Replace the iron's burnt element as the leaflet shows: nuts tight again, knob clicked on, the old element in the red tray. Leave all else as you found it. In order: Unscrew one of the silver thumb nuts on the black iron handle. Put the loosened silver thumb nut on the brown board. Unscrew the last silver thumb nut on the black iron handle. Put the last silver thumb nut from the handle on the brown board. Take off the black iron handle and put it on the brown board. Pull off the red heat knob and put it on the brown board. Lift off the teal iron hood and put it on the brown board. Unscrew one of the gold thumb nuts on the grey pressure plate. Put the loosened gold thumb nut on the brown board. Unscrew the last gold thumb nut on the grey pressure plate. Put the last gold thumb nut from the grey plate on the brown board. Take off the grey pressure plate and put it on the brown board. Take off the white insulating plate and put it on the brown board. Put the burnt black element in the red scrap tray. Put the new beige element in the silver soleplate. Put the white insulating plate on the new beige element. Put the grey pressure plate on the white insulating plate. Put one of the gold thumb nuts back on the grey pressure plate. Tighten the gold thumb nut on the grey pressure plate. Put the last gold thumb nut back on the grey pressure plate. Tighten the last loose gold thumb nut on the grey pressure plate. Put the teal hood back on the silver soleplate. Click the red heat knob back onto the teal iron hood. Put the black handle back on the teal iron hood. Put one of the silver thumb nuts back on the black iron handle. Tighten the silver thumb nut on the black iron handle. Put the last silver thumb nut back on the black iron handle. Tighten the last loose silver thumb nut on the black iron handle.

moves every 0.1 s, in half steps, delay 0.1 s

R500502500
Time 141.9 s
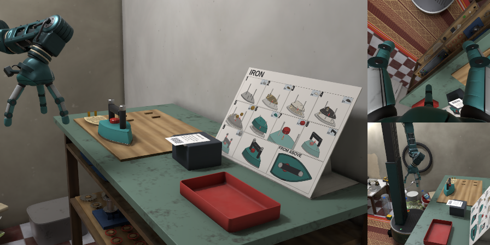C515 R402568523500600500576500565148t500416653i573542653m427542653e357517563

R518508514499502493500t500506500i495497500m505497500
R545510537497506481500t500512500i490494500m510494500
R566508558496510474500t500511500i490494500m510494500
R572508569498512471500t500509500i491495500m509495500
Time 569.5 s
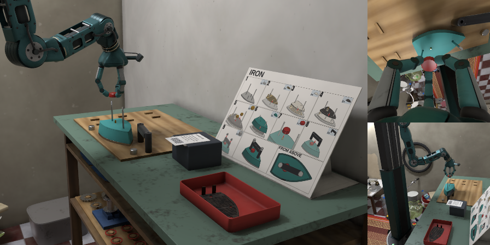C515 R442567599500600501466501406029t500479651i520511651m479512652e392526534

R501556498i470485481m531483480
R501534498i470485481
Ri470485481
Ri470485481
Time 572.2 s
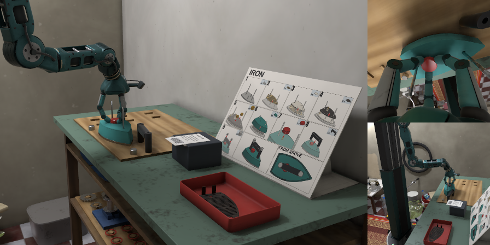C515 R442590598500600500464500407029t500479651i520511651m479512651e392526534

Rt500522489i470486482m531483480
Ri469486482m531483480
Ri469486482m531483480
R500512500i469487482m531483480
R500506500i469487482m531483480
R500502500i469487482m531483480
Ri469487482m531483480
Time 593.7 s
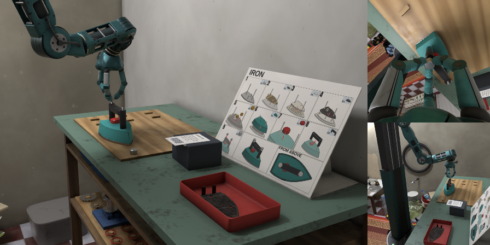C515 R437571605500600500581500442017t500485651i516509652m486508652e406521548

R500516500
R500514500
R500512500500508500500
R500508500500540500500
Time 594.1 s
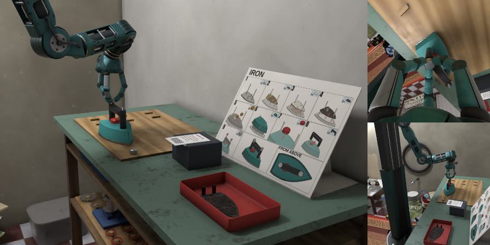C515 R437573605500600500581500442017t500485651i516509652m486508652e406521547

R499506502500574500500
R499506502501592498500
R500506500501596498500
R500506500501596498500
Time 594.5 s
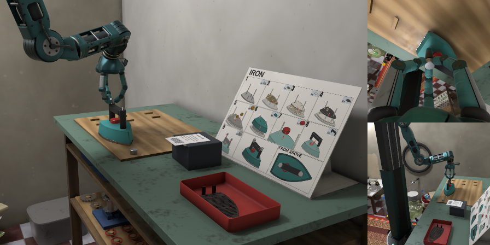C515 R438573605500600499549499413017t500485651i516509652m486508652e401523543

R500506500500596500500
R500506500500596500500
R500506500501590498500
R500506500501558498500
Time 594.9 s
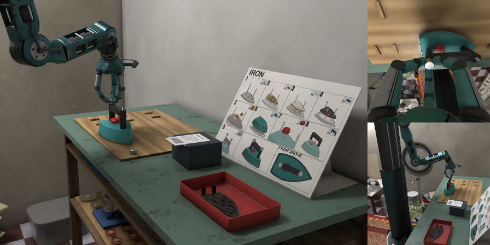C515 R438573605499600499474499403017t500485651i516509652m486508652e393525537

R500506500501522498500
hold
Rt500513493m519490488
R500506500500500500500t500510495i485492492m515493492
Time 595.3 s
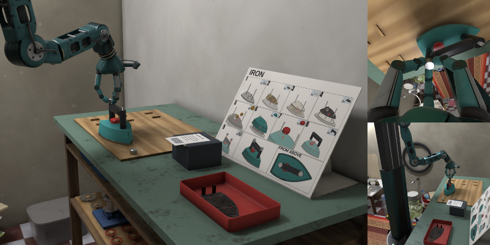C515 R438573605500600500458500409017t500485651i516509652m486508652e392525536

Rt500503499i495497498m505497498
Rt500499500i501500500m499500500
Rt500499500
Rt500499500i501501500m499501500
hold
R498506499500494500500
R499498497500462500500
R500490496500426500500i499500499
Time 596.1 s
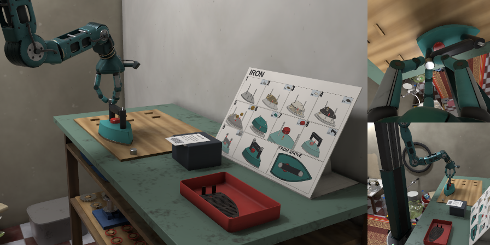C515 R438573605500600500462500407022t500482652i518511652m484509652e392525536

R501484498500408500500t500501499
R503484499500402500500i499499500
R502492501500402500500t500500499
R502500501499402502500t500498501m499501500
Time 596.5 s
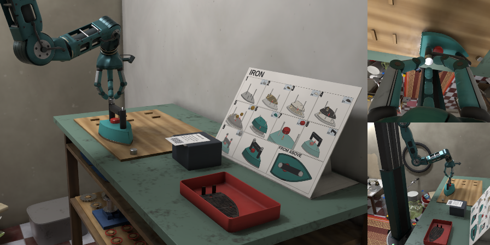C515 R438569605501600500526500403021t500483651i517510652m484509652e397524539

R502506501499404502500i500500501
R502506501499410502500t500498501
R499506502500442500500i501500500
R499504502t500499500
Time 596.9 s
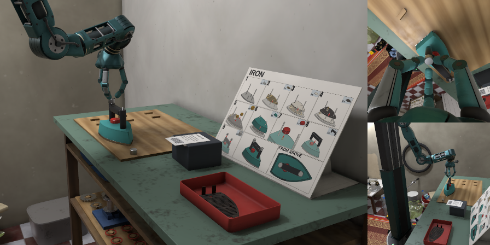C515 R438569605500600500579500439023t500480652i517510653m483510652e405521547

hold
R501506498499500502500
hold
hold
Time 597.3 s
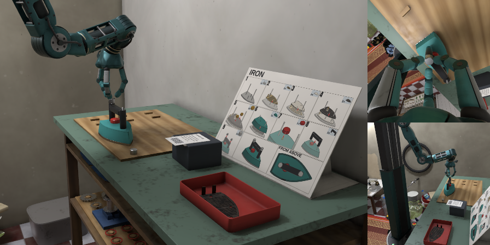C515 R438569605500600500582500443024t500480652i518510652m483510652e406520548

R500506500500498500500t500503500i498499500m502499500
R500508500500496500500t500505500i496498500m504498500
R500516500500490500500t500505500
R500524500500494500500t500504500i496498500m504498500
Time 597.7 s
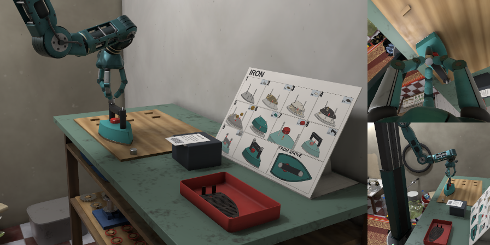C515 R438569605500600500583500444018t500483652i516509652m485509652e407520548

R500520500500538500500t500504498i495497498m505497498
R500514500499590497500t500505498i494496497m507496497
R501514498498620499500m507496496
R499514497500626500500
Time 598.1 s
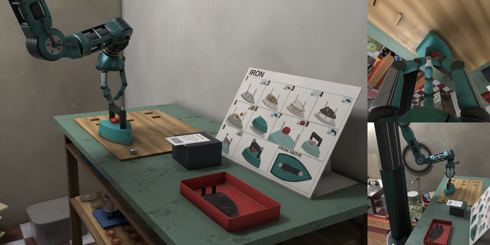C515 R438571605501600500557499418013t500485652i513508652m487508652e404522545

R499514497500626500500
R499512497500620500500
R498502499501588498500
R498492499501546498500
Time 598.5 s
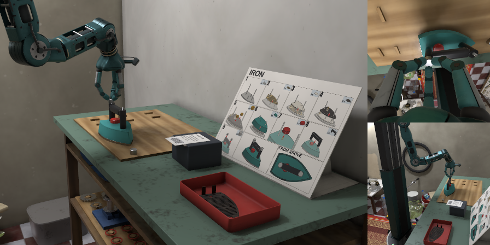C515 R438571605499600500476499403013t500486652i513508652m488507651e394525538

R501492498500480500500t500504498m503498499
R500500500500420500500t500502499i496498498m503498499
R502504501500386500500t500502499i497498499m503498499
R502506501502376501500t500496502i505503503m495503503
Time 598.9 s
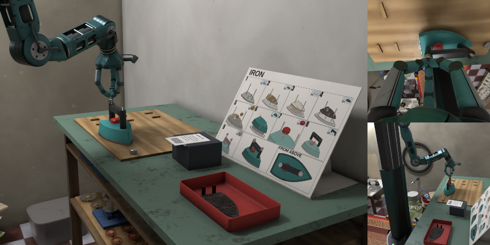C515 R438569605500600499502499400002t500490650i508505649m492504649e395525538

R504504502502374501500t500501500i499499500m501499500
R502506501502376501500t500496502i504502503m496502503
R499514502499408502500
R499524502499450502500
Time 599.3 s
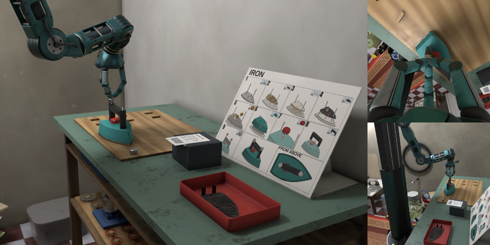C515 R438569605501600501578500437007t500488651i510506651m490506651e404522546

R500524500499518502500
R500524500498580499500m498501502
R500522500498618499500m497502503
R499522502500626500500
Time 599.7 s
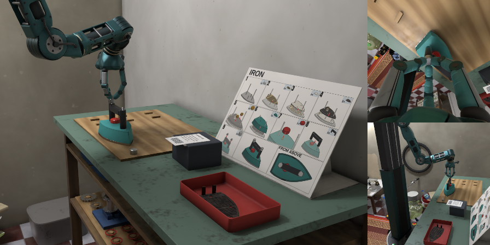C515 R438570605501600500561499421009t500486652i512507653m491505650e404521546

R499522502500626500500m495503504
R499520502500624500500t500501500m494503504
R501512503503596499500m493504505
R501500503503558499500
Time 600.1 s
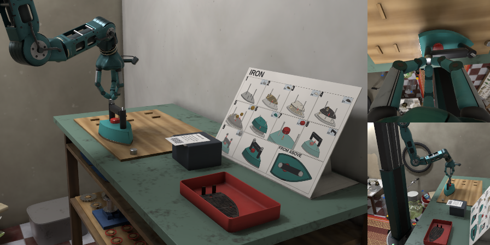C515 R438570605499600499479499402009t500486652i512507653m491505650e395525538

R500498500501494498500m492505505
R500500500501430498500m497502502
R502504501500392500500m502499499
R502504501500378500500m503498498
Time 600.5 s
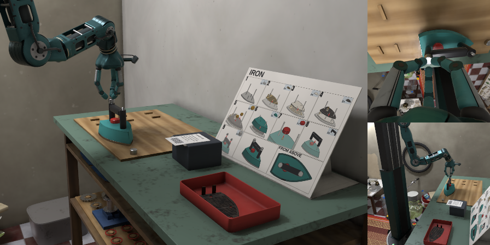C515 R438569605500600500498500400014t500487652i512507653m485509655e394525538

R502504501502374501500m503498498
R504506502502374501500
R503512503502400501500
R499524502499440502500
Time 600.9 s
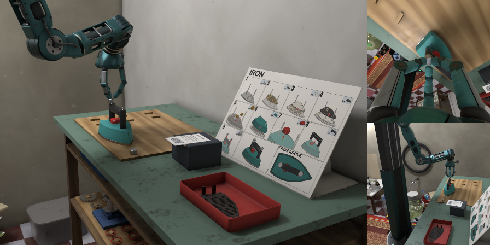C515 R438569605501600500575500434011t500487652i512507653m488507653e404522545

R498524499497504501500
R501520498498570499500
R501520498500612500500t500499500
R501518498500626500500
